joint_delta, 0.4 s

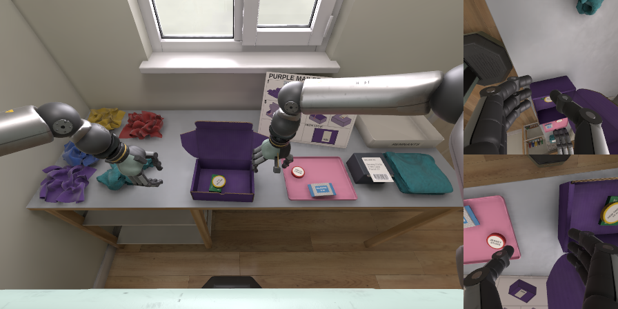R joints 96 29 -114 99 -66 -3 71, 544 -141 889, 10 1 -100, 3 100 1, 88, tips 0 -54 145, 23 52 147, 0 52 147, -23 51 147. L joints 90 67 -105 114 -55 2 -59, 491 259 909, 15 -35 -93, 95 -20 23, 29, tips 0 24 145, 23 -23 147, 0 -23 147, -23 -23 147. Torso joints 763. Base. Head 0 52. Camera 130 1 1483, 61 0 -79, 0 -100 0

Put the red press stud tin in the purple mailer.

R500584474423510530348501t500500500i500500500m500500500r500500500 L500500500499500500500501t500500500i500500500m500500500r500500500 B500500500 E499499
